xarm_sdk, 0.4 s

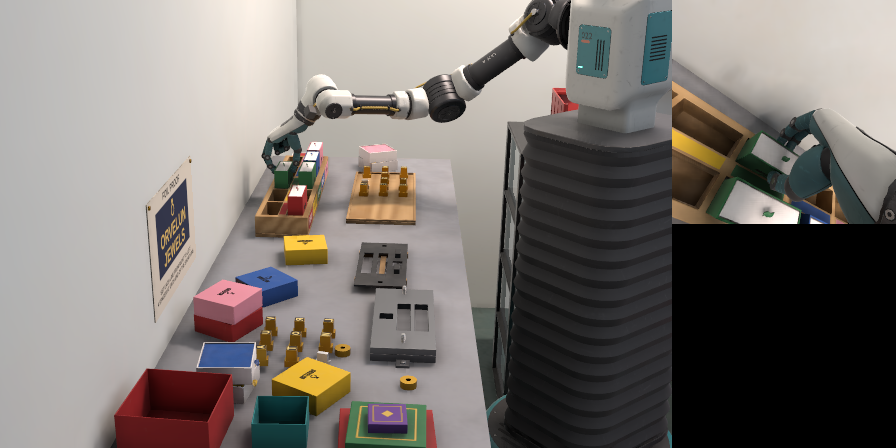R 486 -628 93, -3 0 -100, 75 -66 -2, 32, tips 16 23 124, 24 71 125, 7 71 125, -10 43 56, -22 42 51. Base. Camera 1672 1266 738, -55 -77 -34, -81 58 0
arm.set_servo_cartesian([486.0, -627.5, 93.1, -179.0, 1.2, 48.9])
arm.set_gripper_position(287)
arm.move_thumb(15.6, 23.2, 124.3)
arm.move_index(23.8, 70.6, 124.9)
arm.move_middle(6.5, 70.7, 124.7)
arm.move_ring(-10.2, 42.9, 56.1)
arm.move_little(-21.9, 41.7, 50.8)
base.move(0.0, 0.0, 0.0)

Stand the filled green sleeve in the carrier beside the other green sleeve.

arm.set_servo_cartesian([486.0, -627.7, 92.7, -179.0, 1.2, 48.9])
arm.set_gripper_position(380)
arm.move_thumb(15.4, 18.2, 123.8)
arm.move_index(24.0, 76.0, 125.0)
arm.move_middle(6.5, 75.7, 124.7)
arm.move_ring(-10.6, 42.4, 55.9)
arm.move_little(-21.5, 41.7, 50.7)
